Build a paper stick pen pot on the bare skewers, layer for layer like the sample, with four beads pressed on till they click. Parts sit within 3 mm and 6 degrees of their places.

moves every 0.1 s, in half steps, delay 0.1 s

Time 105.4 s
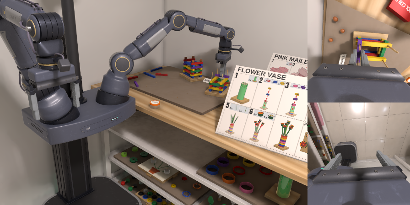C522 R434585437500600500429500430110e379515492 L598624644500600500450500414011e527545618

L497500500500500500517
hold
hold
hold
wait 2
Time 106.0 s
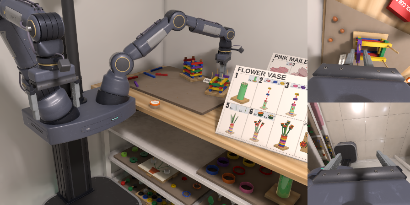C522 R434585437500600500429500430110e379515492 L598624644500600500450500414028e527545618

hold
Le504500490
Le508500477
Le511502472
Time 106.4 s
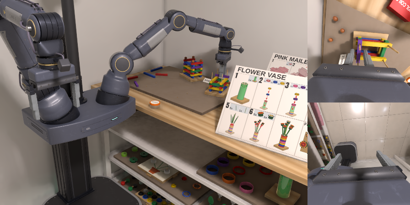C522 R434585437500600500429500430110e379515492 L598624644500600500450500414028e528545616

Le511504469
Le511506469
Le512506470
Le514508469
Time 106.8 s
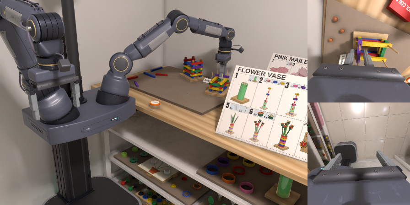C522 R434585437500600500429500430110e379515492 L598624644500600500450500414028e529545611

Le514510469
Le514514469
L497480500
L496450501501502499500e496490490
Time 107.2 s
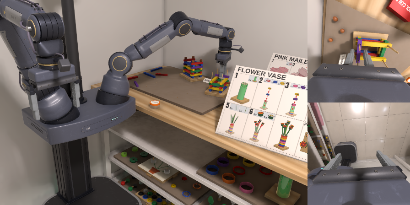C522 R434585437500600500429500430110e379515492 L598624644500600500450500414028e532547605

L480424506501506499500
L453422508500512500500
L425434511500516500500
L405458514500518500500
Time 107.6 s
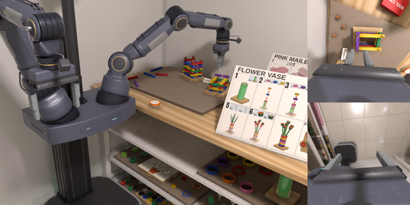C522 R434585437500600500429500430110e379515492 L589609645500600500443501418028e524537603

L394480517500518500500
L390496518501518501500
L393504518500518503500
L393510518499518501500
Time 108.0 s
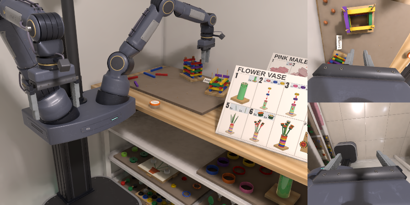C522 R434585437500600500429500430110e379515492 L570607648501600501434501425028e511525604

L391514519500518500500
L390518518500518500500
L393520515500518500500
L396522518501518501500
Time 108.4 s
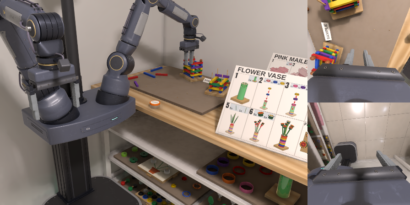C522 R434585437500600500429500430110e379515492 L545611652501600500423501436028e489515611

L394524519501518501500
L393526518499518501500
L394528517499518501500
L397530517500518500500e429496520
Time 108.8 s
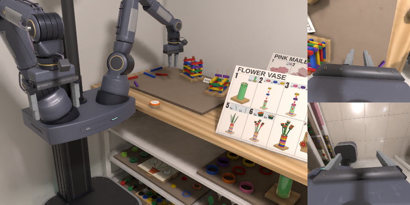C522 R434585437500600500429500430110e379515491 L526616655501600500417500445028e477512615

L396532518500518500500e432498518
L397534517500518500500e441500512
L397536517501518501500e448502508
L398538518501518501500
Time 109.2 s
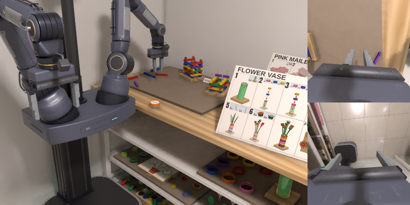C522 R434585437500600500429500430110e379515492 L502624659501600500409501458028e460512619

L401540518501518501500
L401542515500518500500
L408544514500516500500
L424546512499514501500
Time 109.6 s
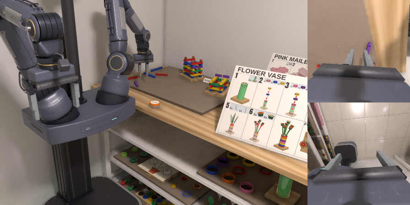C522 R434585437500600500429500430110e379515492 L484632662501600500405501469028e453513621

L449536509500510503500
L477518506
hold
L500498500
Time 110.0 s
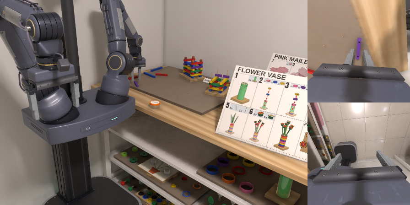C522 R434585437500600500429500430110e379515492 L475638663500600500403500474028e447516626

L500498500
L500506500
L500522503
L501530501
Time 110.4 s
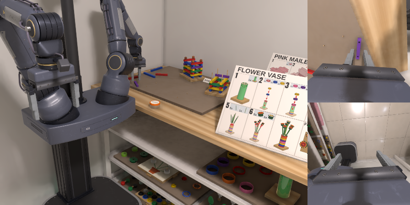C522 R434585437500600500429500430110e379515492 L475639663500600500403500474028e448516627

L501526501
L500516500
L499508499
hold
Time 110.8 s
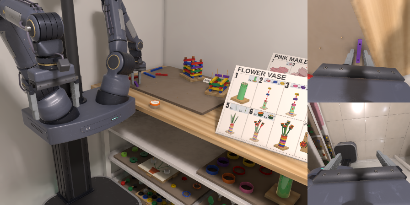C522 R434585437500600500429500430110e379515492 L475644664500600500403500474028e449519632

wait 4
L501500501
hold
L501500501
hold
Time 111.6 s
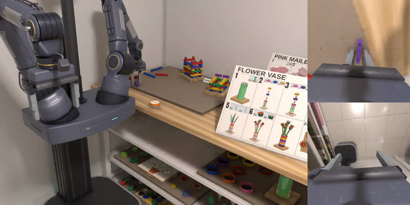C522 R434585437500600500429500430110e379515492 L475644664500600500403500474028e449519632

hold
L499500501500500500481
hold
hold
hold
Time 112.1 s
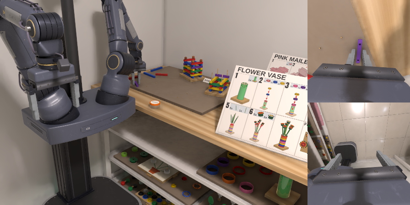C522 R434585437500600500429500430110e379515492 L475644664500600500403500474014e449519632

hold
hold
L503494500
L514472494500496500500
L531448488500492500500
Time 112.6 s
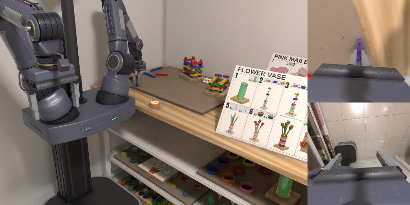C522 R434585437500600500429500430110e379515492 L476643664500600500403500474011e449519632

L561442478500486500500
L586450469500482500500
L600460464500480500500
L604462462499478499500
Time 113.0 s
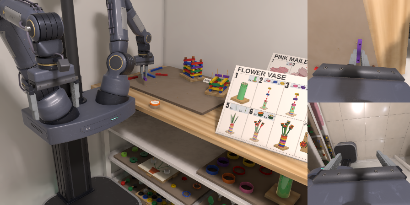C522 R434585437500600500429500430110e379515492 L493631658499600501407500462011e459513620

L604464462499478499500
L604466462499478499500
L606468464499480499500
L606468464499480499500
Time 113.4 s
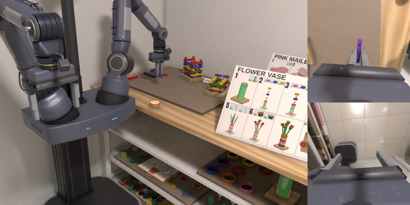C522 R434585437500600500429500430110e379515492 L515624650500600500415500448011e468512617

L604470462500480500500
L604470462500478500500
L606472461499478499500
L604472462499478499500
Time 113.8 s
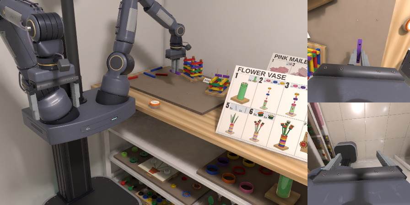C522 R434585437500600500429500430110e379515492 L537618642499600500424500436011e480513614

L606474464501480499500
L604476465501480499500
L607476462499480499500
L606476464499478499500
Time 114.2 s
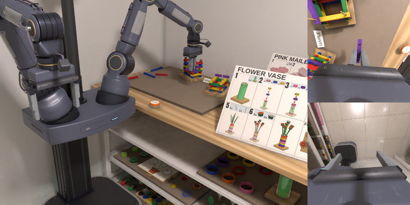C522 R434585437500600500429500430110e379515492 L559613634500600500434500425011e496517608

L606480464500478500500
L600484464500480500500
L592494467499482499500
L576502474500484497500
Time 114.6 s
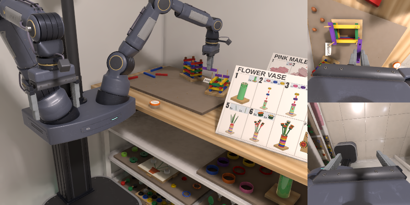C522 R434585437500600500429500430110e379515492 L579610627499600500445499417011e508523602

L544504487
hold
L499498501
hold
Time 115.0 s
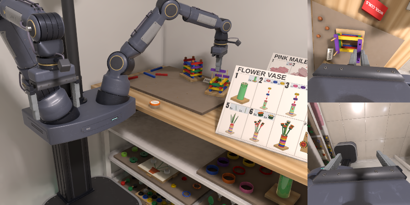C522 R434585437500600500429500430110e379515492 L587611625500600500449500414011e516528599

hold
hold
L496496501
hold
L496496501500498500500
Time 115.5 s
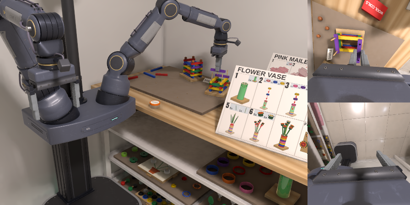C522 R434585437500600500429500430110e379515492 L586610625500600500449500414011e516528599

hold
hold
L499500501
L496504501
L496512501
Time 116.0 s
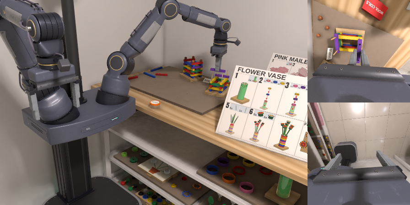C522 R434585437500600500429500430110e379515492 L586610625500600500450500413011e516528599

L496520501
L496530501
L497536500
L499538501
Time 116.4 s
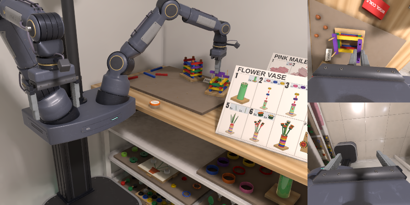C522 R434585437500600500429500430110e379515492 L586615625500600500450500414011e517529599

L499538501
L497532500
L497522500
L497510500
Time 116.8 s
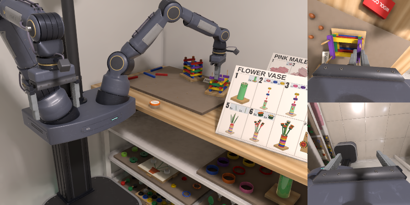C522 R434585437500600500429500430110e379515492 L586623625500600500450500413011e520531599

hold
hold
hold
L499498501499500499517
hold
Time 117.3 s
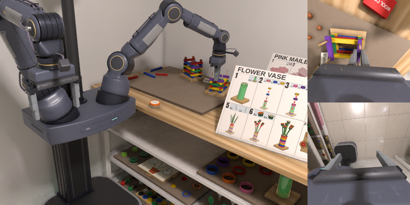C522 R434585437500600500429500430110e379515492 L586624625500600500450500414011e520532599

L497498500500500500500
hold
hold
L499498501
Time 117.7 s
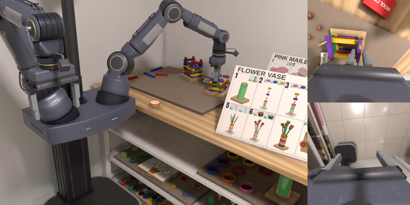C522 R434585437500600500429500430110e379515492 L586624625500600500450500413028e520532599

L499478501
L499446501
L490424510499496499500
L478424528499490499500
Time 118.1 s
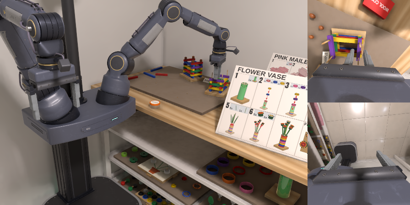C522 R434585437500600500429500430110e379515492 L586617625500600500450500413028e517529600

L461448554500482500500
L447478577500474500500
L439502588500470500500
L436510594500470500500
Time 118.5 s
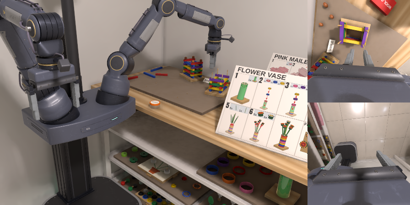C522 R434585437500600500429500430110e379515492 L578609637501600499463500407028e511525605

L433512597500470500500
L434514593500470500500e499502518
L434516593500470500500
L434518593501470501500
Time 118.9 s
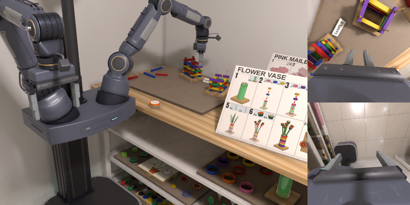C522 R434585437500600500429500430110e379515492 L564612657501600499484499401028e509525610

L434518593501470501500
L437518590500470500500
L436520594500468500500
L436520594501470499500
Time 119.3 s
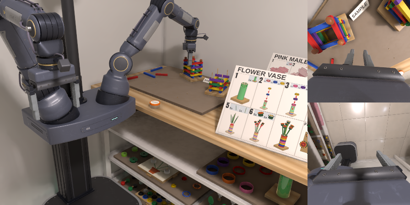C522 R434585437500600500429500430110e379515492 L551616676500600499506499400028e512529616

L434522593501470499500
L436520591500470500500
L434522593500470500500
L437524590500470500500
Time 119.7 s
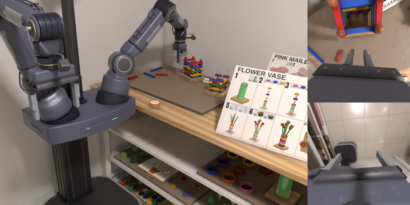C522 R434585437500600500429500430110e379515492 L538621695500600500528499404028e515537627

L437524590500470500500
L436524591501470501500
L437524590503470500500e495560568
L437528590501468499500
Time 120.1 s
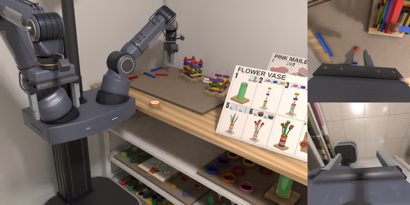C522 R434585437500600500429500430110e379515492 L525626714500600500549500413028e515548642

L439528588501470499500
L436530591500470500500
L443534581500472500500
L448538570501474499500
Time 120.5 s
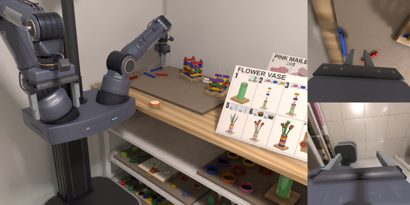C522 R434585437500600500429500430110e379515492 L514632731500600500564500424028e510559654

L464530548501482499500
L482514521
hold
hold
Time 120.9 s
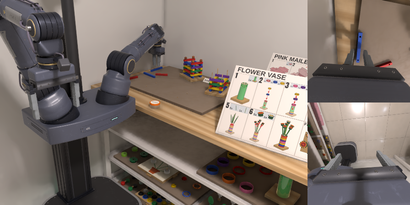C522 R434585437500600500429500430110e379515492 L506638741500600500574499433028e502569664

hold
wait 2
L501498499500498500500
hold
hold
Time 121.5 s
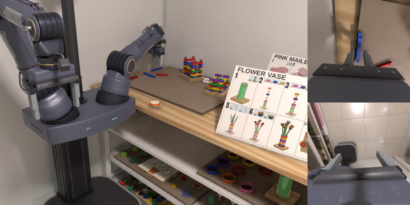C522 R434585437500600500429500430110e379515492 L507638741500600500574500433028e502569664

hold
L499512499
L499526499501500501500
L499530499
L499520499
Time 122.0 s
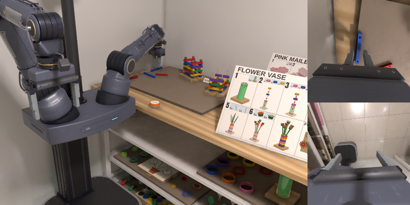C522 R434585437500600500429500430110e379515492 L507641741500600500574500433028e503570664

L499510499
hold
hold
hold
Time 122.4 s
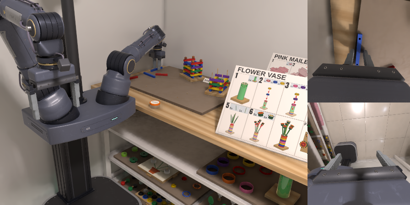C522 R434585437500600500429500430110e379515492 L507644741500600500574500433028e503572664

L497498500500500500481
hold
hold
hold
hold
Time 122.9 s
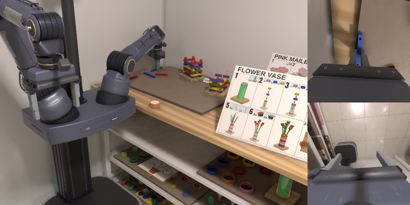C522 R434585437500600500429500430110e379515492 L507644741500600500574501433011e503572664

hold
L500480497
L501448496499500499500
L510418484499498499500
L520404469500496500500
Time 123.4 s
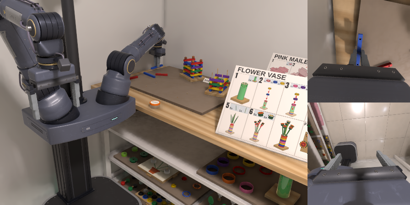C522 R434585437500600500429500430110e379515492 L508635740500600500575500434011e503567663

L538406450500496500500e533436449
L547416434500496500500
L554434427500494500500
L559444420500494500500
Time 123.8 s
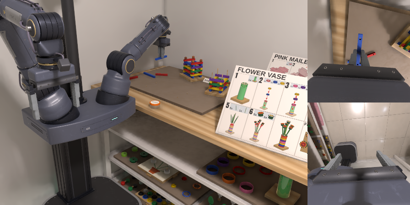C522 R434585437500600500429500430110e379515492 L517618728500600500577500436011e510553650

L561454415500496500500
L564462412500496500500
L566468410499496499500
L564474412497494500500e513460429
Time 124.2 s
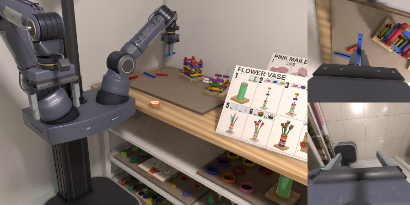C522 R434585437500600500429500430110e379515492 L531610710501600501579500439011e514540634

L567478412e511466432
L568482410500496500500
L566484410500496500500
L564486412500494500500
